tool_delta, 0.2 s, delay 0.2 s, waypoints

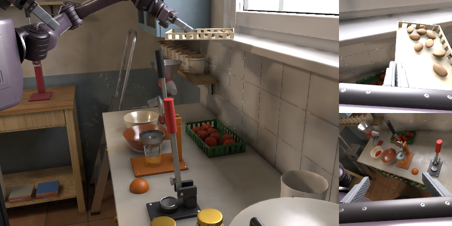R -311 27 827, 39 65 65, 65 30 -70, 110. L 73 111 1301, 83 55 -15, -18 0 -98, 2. Camera 628, -1 33 94, 100 3 0

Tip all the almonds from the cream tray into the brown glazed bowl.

R500500500500500500500 L450410483502501498498
